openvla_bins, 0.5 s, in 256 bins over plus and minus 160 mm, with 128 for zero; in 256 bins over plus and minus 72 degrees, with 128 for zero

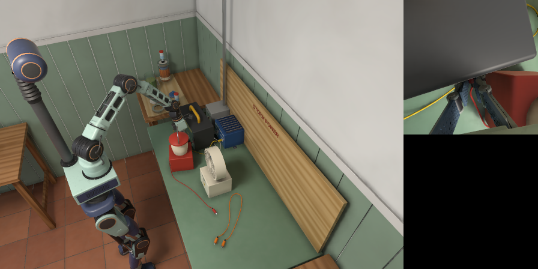R -86 48 1830, 34 78 53, 36 41 -84, 12. Base. Camera 2149, -5 -73 -69

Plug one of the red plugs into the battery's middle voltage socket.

133 126 129 128 128 127 0 128 128 128
